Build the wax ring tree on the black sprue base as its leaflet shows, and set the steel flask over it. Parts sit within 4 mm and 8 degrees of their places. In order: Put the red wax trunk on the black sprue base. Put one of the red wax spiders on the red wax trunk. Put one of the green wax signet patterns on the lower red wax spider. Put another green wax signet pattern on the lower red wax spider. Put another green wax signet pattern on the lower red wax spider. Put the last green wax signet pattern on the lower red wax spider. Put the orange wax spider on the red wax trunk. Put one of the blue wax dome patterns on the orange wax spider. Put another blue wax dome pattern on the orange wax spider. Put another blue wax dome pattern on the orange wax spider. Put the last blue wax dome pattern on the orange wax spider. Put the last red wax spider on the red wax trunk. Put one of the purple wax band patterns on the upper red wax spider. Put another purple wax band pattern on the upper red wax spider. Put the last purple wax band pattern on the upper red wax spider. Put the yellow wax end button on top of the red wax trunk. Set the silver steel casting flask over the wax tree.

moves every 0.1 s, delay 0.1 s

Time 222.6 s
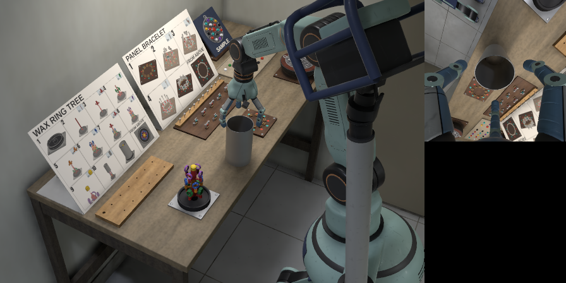C541 R529750574499600500411499546110t500437646i554531647m445531646e572645511

R501507501
R502514502
R501519501
R500521500
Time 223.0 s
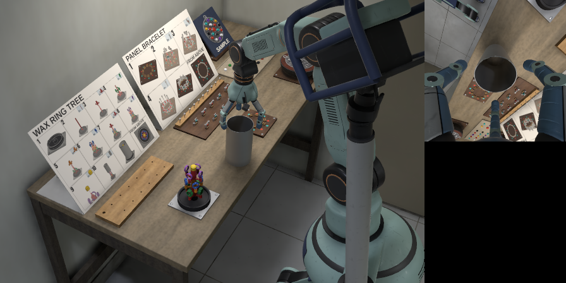C541 R530753574500600500411499546110t500437646i554531647m445532646e571645513

R500520500
R500516501
R500509500
hold
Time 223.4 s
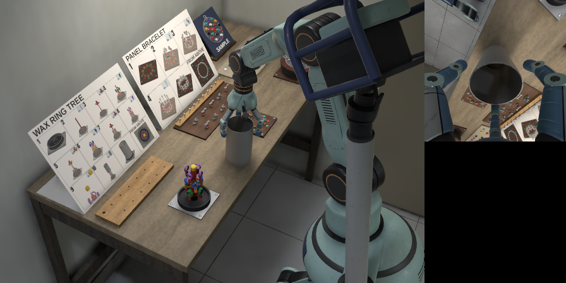C541 R530762574500600500411499546110t500437646i554531647m445532646e568647516

hold
Rt500507500i496498500m505497500
hold
Ri496498500m505497500
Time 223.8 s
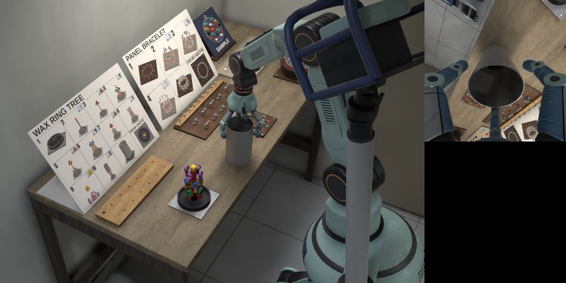C541 R530762574500600501411499546104t500441646i553530647m448530646e568647516

Rt500501500i496497500m505497500
Ri496497500m505497500
Rt500501500i496497500m505497500
Rt500503500i496498500m505497500
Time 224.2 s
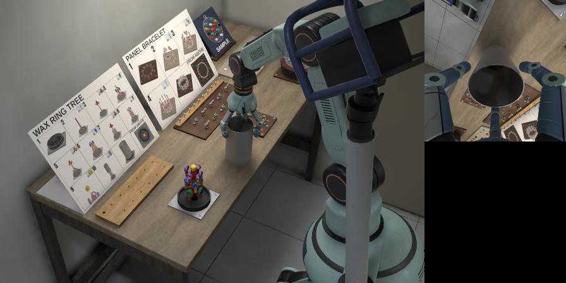C541 R530762574500600501411499546095t500443646i548528647m453527646e568647516

Rt500504500i496498500m505497500
Rt500504500i496498500m500500501
Rt500504500i499500500m500501500
Rt500505500i500501500
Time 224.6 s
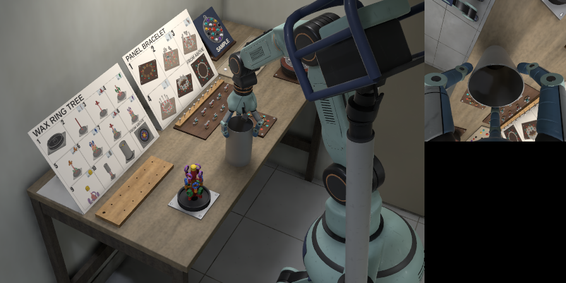C541 R530762574500600501411499546088t500448646i545526647m455526647e568647516

Rt500505500m500500499
Rt500501500i499499500m501499500
Rt500509499i487492498m513492499
Rt500518497i475485495m525486496
Rt500525495i468482491m532482492
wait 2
R500489500
R500478500
